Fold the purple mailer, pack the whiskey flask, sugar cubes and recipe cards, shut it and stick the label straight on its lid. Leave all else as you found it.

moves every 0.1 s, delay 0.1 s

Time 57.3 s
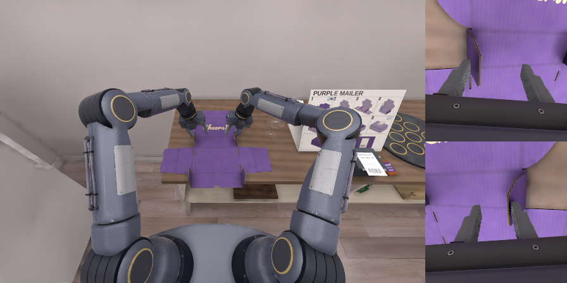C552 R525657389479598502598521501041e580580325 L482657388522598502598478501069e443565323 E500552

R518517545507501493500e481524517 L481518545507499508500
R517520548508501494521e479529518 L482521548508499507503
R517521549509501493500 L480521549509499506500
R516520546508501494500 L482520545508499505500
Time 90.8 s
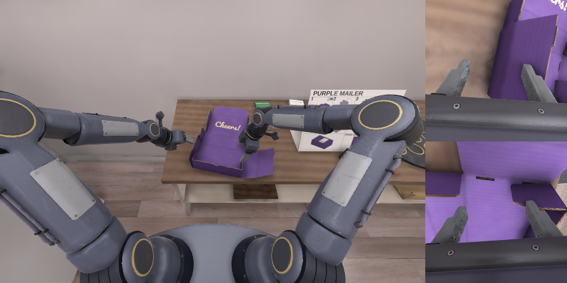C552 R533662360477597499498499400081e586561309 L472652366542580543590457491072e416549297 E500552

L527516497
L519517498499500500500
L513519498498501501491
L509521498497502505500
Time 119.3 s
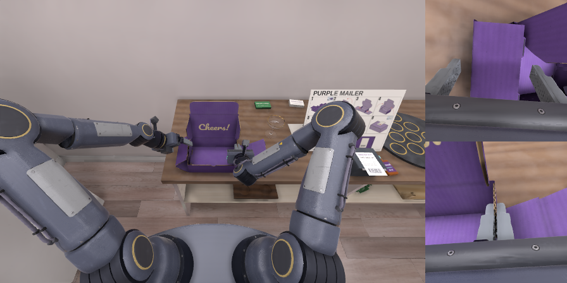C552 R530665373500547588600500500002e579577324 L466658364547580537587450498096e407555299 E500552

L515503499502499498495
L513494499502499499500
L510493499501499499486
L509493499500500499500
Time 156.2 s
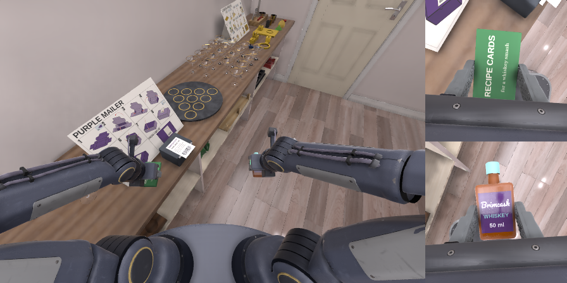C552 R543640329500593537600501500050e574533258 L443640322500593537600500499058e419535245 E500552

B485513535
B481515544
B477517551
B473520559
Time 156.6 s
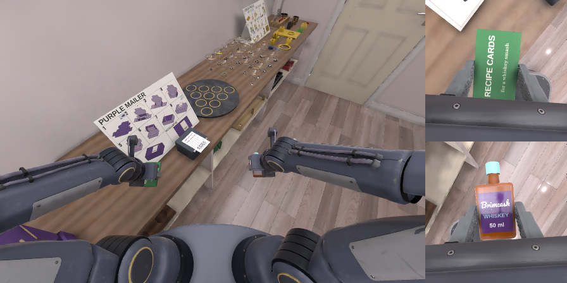C552 R543640329500593537600501500050e574533258 L443640321500593537600500499058e420535244 E500552

B470522565
B467525573
B465526578
B464527580
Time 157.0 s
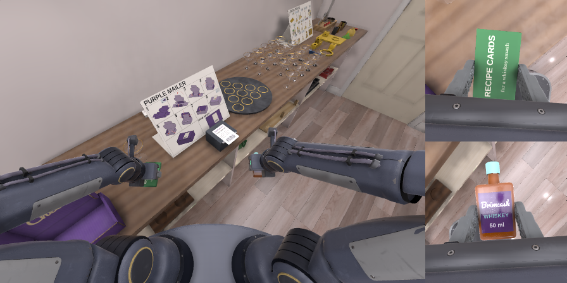C552 R543640329500593537600500500050e575533258 L443640322500593537600500499058e420535245 E500552

B462527584
B461528586
B460528588
R500499498501500500500 B461528584
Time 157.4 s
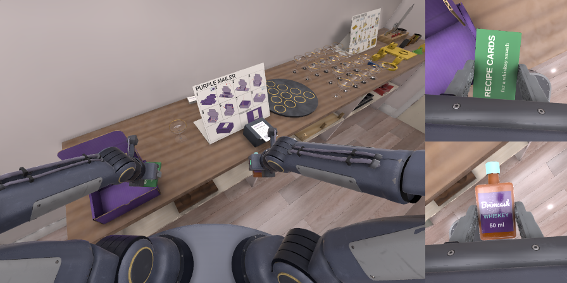C552 R543640329500593537600500500050e575533259 L443640322500593537600500499058e420535245 E500552

B461528585
B463527581
B465525578
B468524572
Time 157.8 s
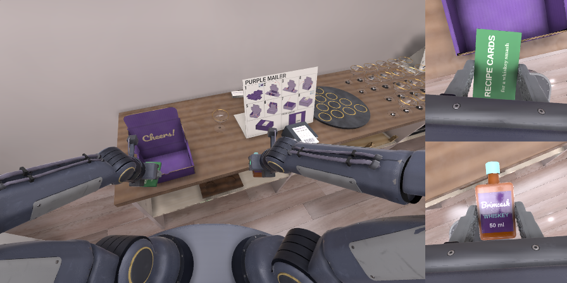C552 R543640329500593538600500500050e575533259 L443640322500593537600500499058e420535245 E500552

B470522568
B472521562
R500499499 B476518554
B479516546
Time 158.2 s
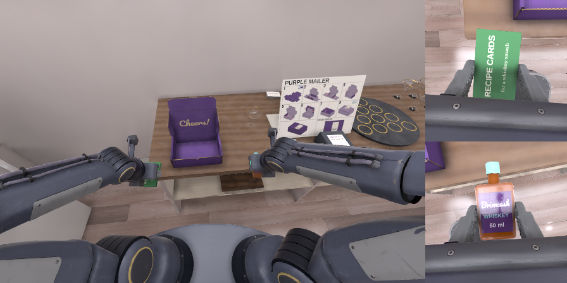C552 R543640329500593538600500500050e575533259 L443640322500593537600500499058e420535245 E500552

B484513537
B488510528
B492507519
B496503508
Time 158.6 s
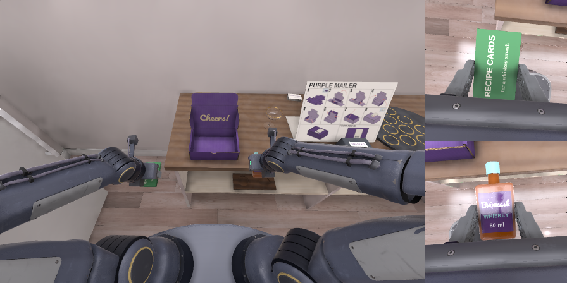C552 R543640329500593538600500500050e575533259 L443640322500593537600500499058e420535245 E500552

hold
hold
hold
hold
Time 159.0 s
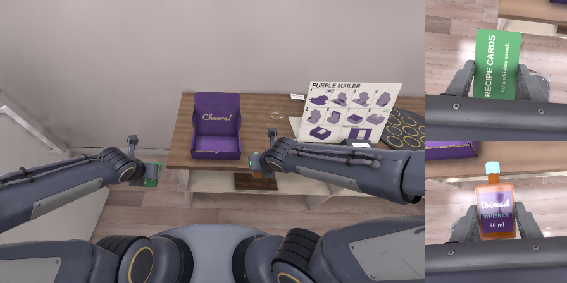C552 R543640329500593538600501500050e575533258 L443640322500593537600500499058e420535245 E500552

R487502515
R474506532500501500500
R467508541
R467507540500501500500
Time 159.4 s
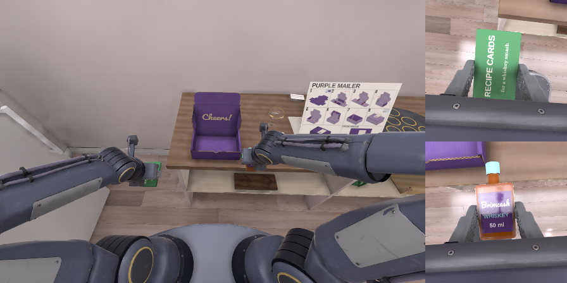C552 R535642340500593537600500499050e563531271 L443640322500593537600500499058e420535245 E500552

R467507540
R468507540500501500500
R471507539
R473508538501501500500
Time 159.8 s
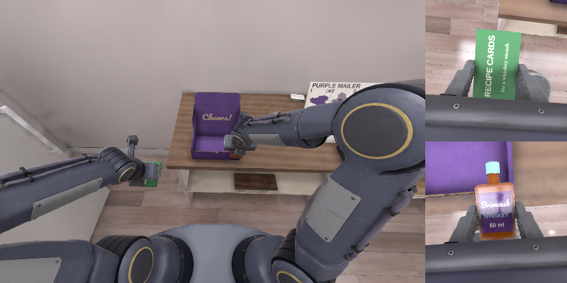C552 R522645357501593537600500497050e549535287 L443640322500593537600500499058e420535245 E500552

R479509537
R485510536
R490514532
R493519527
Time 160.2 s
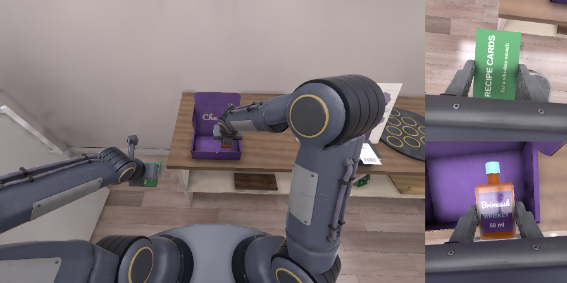C552 R514651372502593537600500497050e541543299 L443640322500593537600500499058e420535245 E500552

R496527519
R498534512
R500541506
R501541503
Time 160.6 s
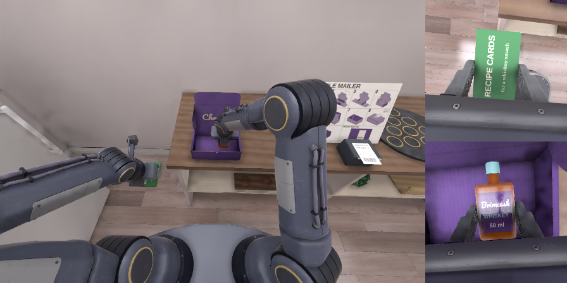C552 R513664378501593537600500497050e535551309 L443640321500593537600500499058e420535245 E500552

R501533500
R501519499500500500516
R500508499
hold
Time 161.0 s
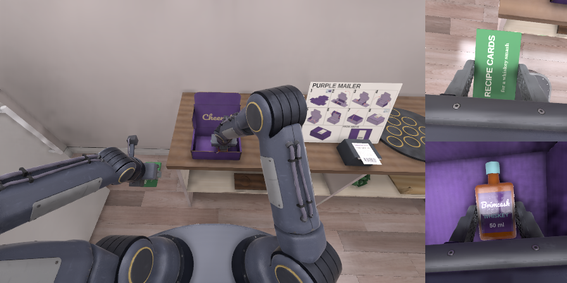C552 R513674378502593537600500497058e530557313 L443640321500593537600500499058e420535245 E500552

hold
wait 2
R501496498
R501478496
R501458493
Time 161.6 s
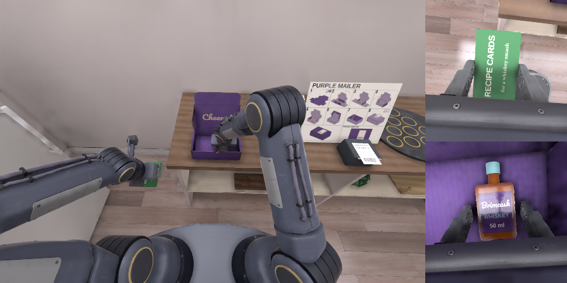C552 R513673378502593537600500497066e532555312 L443640321500593537600500499058e420535245 E500552

R502449488
R504453483 L503499501
R509461477 L516501513
R517470472 L530503525
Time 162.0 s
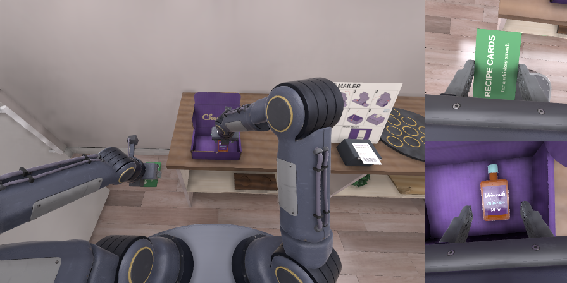C552 R514654373501593538600500497066e540543300 L444640322500593537600500499058e420534248 E500552

R528477471 L539505533500501500500
R537483472 L540505533
R544487473 L540504533
R546489475 L539504532501501500500
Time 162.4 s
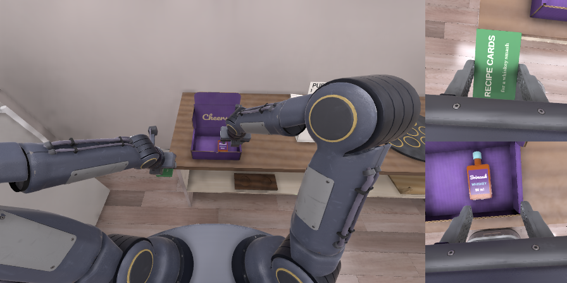C552 R526645361501593538600500497066e552536287 L459642336500593537600500498058e424535272 E500552

R543490474 L539504533
R536491470500500500503 L538504533
R524492462500499500500 L538504533
R513493454500499500504 L538504533501501499500
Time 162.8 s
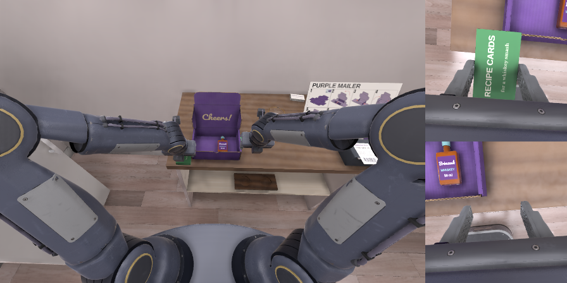C552 R542641350501593538600500497066e565532273 L475644350500593537600500498058e434538289 E500552

R502495448500499500500 L536505533
R497497449500498500500 L532506533
R497498465 L526508534
R498499485 L520510534
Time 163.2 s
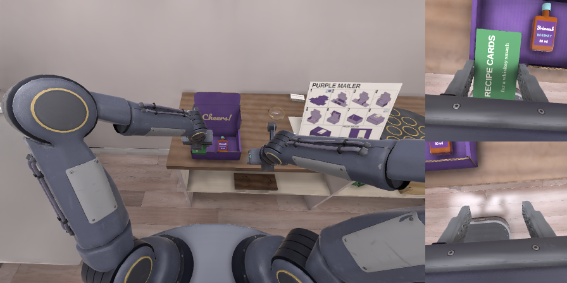C552 R543639330500592538600501500070e575533258 L489647364501593537600500497058e443545303 E500552

R499500498 L512514531
L507520527
L505527519
L503534512
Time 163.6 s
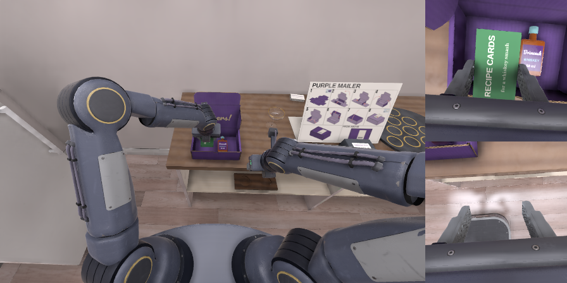C552 R543640329500593538600500500070e575533258 L494654376501593537600500497058e449553313 E500552

L501540506
L500542503
L500533500
L500519499500501500517
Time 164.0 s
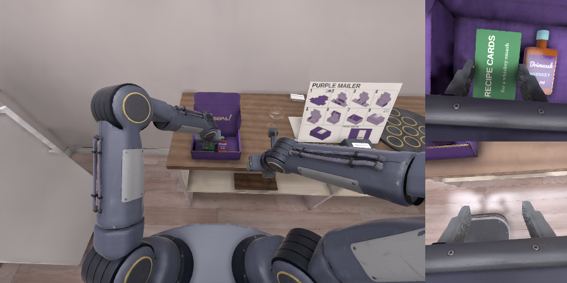C552 R543640329500593538600500500070e575533258 L495671379501593537600500497058e456560319 E500552

L499508499
hold
hold
hold
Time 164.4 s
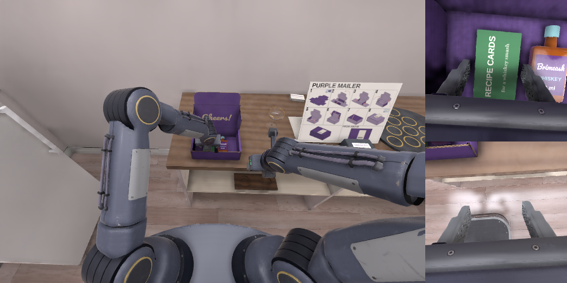C552 R543640329500593538600500500070e575533258 L495674379502593537600500496075e456562320 E500552

hold
L500496498
L500478496e489490493
L499458493e482479484
L497448488e479474477
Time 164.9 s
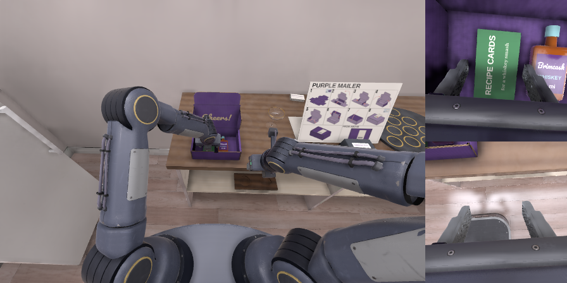C552 R543640329500593538600500500070e575533258 L495669378502593537600500496075e452557317 E500552

L496453483e481475475
L490462476e481476473
L483469469e479476470
L474480465500499500500e477478469
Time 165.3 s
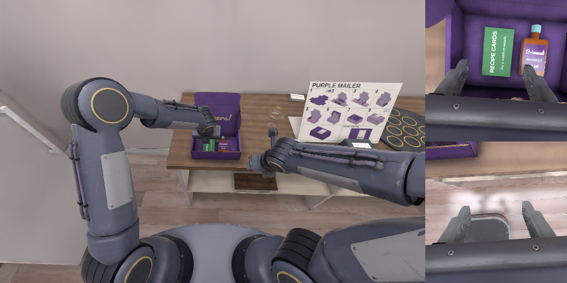C552 R543639329500593538600500500070e575533258 L492651370502593537600500496075e444546305 E500552

L466487463
L460492463
L457494464
L455494464
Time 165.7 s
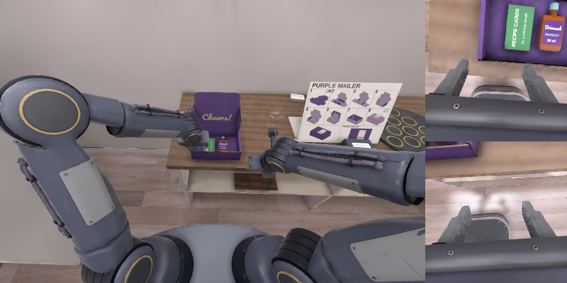C552 R543640329500593538600500500070e575533258 L478646355502593538600500497075e433539290 E500552

L456494465500499500503
L457494465
L456494464499499501500
L456494464
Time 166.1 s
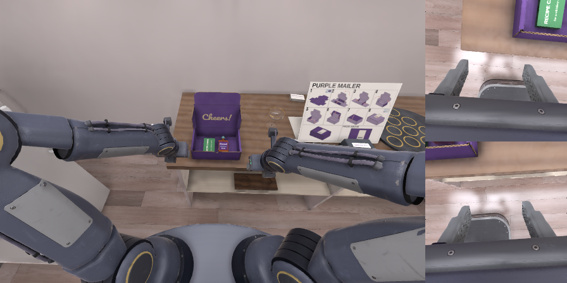C552 R543640329500593538600500500070e575533258 L460643341501592538600499498075e423535272 E500552

L455494464
L456495465500499500500
L456494464
L455494464
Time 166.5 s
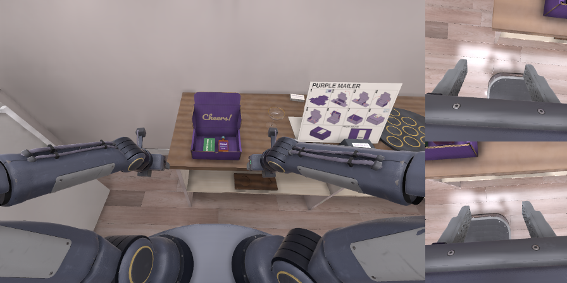C552 R543640329500593538600500500070e575533258 L442641327501593538600500499078e420534248 E500552

L459494466
L475496479
hold
L498500499
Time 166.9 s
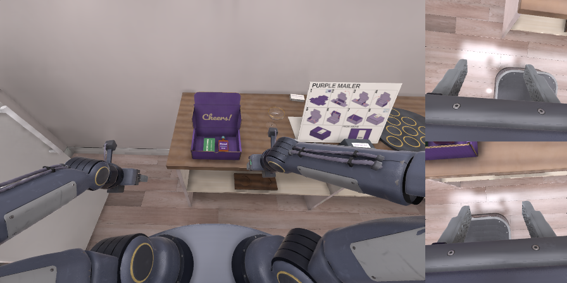C552 R543639329500593538600500500070e575533259 L428639316501593538600499499078e422536234 E500552

hold
hold
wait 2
R499500500
hold
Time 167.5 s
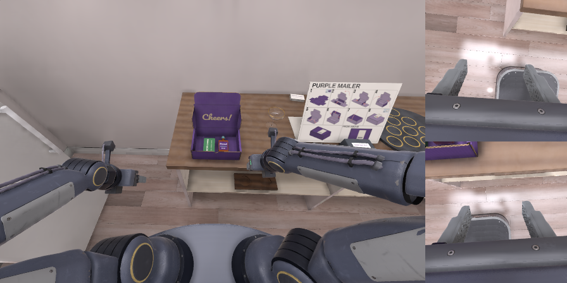C552 R543639329500593538600500500070e575533258 L428640316500593537600500499078e422536234 E500552

hold
R500499499
hold
hold
B501498497
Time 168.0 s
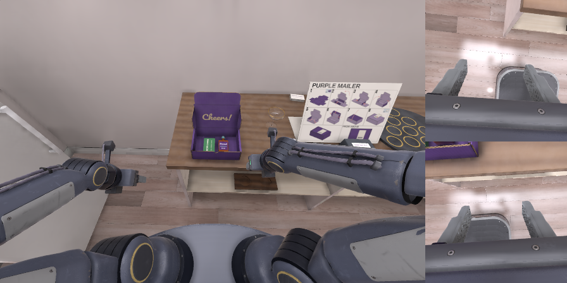C552 R543639329500593538600500500070e575533258 L428639316500593537600500499078e422536234 E500552

B504492486
B507484471
B511475456
B514467444
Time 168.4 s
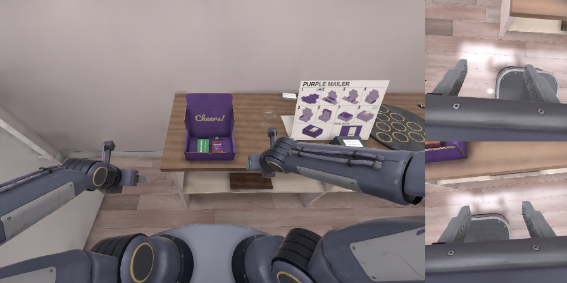C552 R543639329500593538600500500070e576533259 L428640316501593538600500499078e423536234 E500552

B516461434
B517457427
B518455423
B518455424
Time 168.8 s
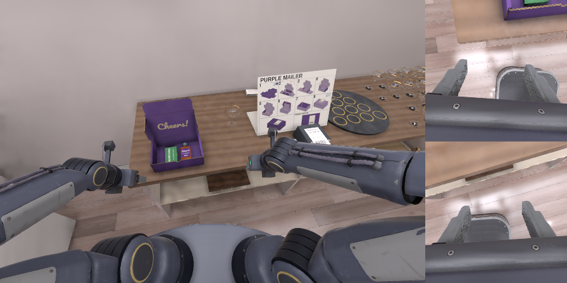C552 R543639329500593538600500500070e575533258 L428640316501593537600500499078e422536234 E500552

B517458429
B515462435
L500499499 B513469446
B510477460
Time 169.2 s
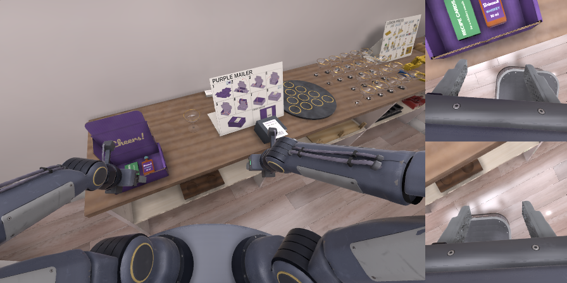C552 R543640329499593538600501500070e574533258 L428639316500593537600500499078e421536233 E500552

B506486475
B503494488
B506497489
B514495478
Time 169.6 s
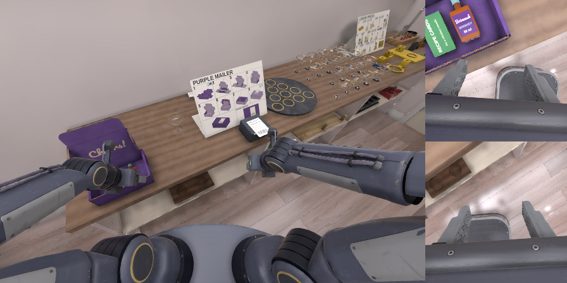C552 R543639329500593538600500500070e575533259 L428639317500593538600500499078e422536234 E500552

B525490462
B533485449
B541482437
B545479429
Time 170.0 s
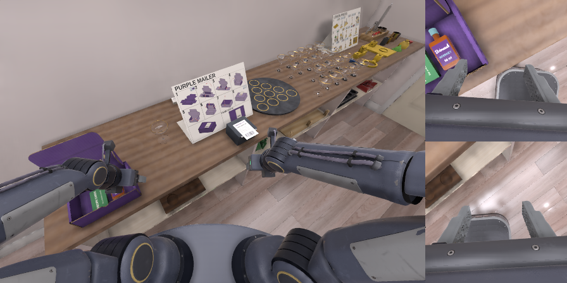C552 R543639329500593538600500500070e575533259 L428639317501593538600500499078e422536234 E500552

B547478425
B547478424
B545479427
B542481433
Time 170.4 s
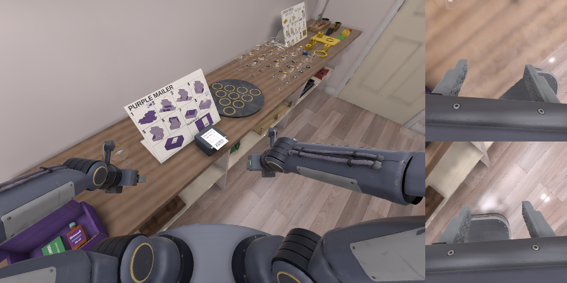C552 R543639329500593538600500500070e575533258 L428639316501593537600500499078e422536234 E500552

B536484442
B529488454
B520491468
B510496484
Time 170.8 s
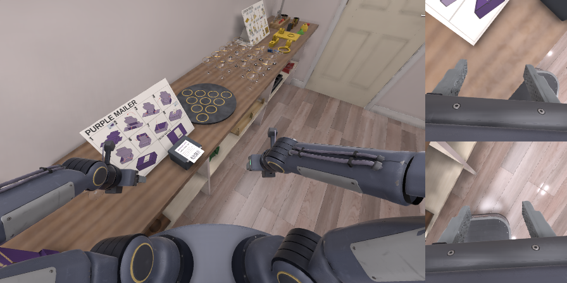C553 R543640329500593538600501500070e575533257 L428639316500593537600500499078e422536233 E500552

hold
hold
hold
hold
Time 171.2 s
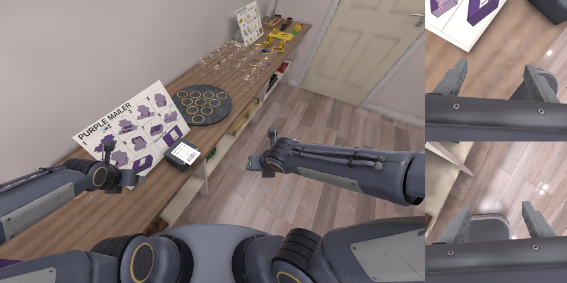C552 R543639329500593538600500500070e575533259 L428639316500593537600500499078e422536234 E500552

hold
hold
hold
L482499496501504500500
L463498494502507499500
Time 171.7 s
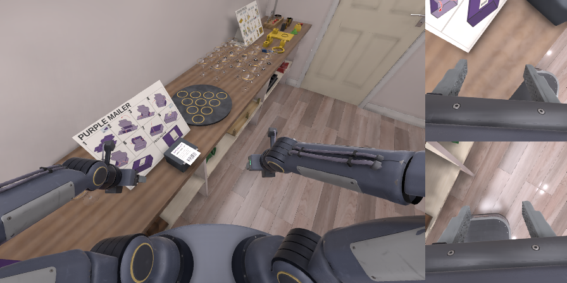C552 R543639329500593538600500500070e575533258 L428639316501593537600500498078e422536233 E500552

L454497492503509499500
L453497492503509500500
L454497492503510500500
L455497492502509500500
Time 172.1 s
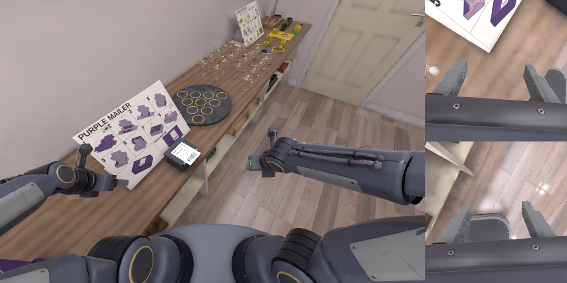C552 R543639329500593538600500500070e575533258 L409638313507591541599499486078e419539228 E500552

L454497492503509500500e484508497
L455498494503509501500e481509499
L456499498503509500500e477510505
L456500503503509500500e473512509
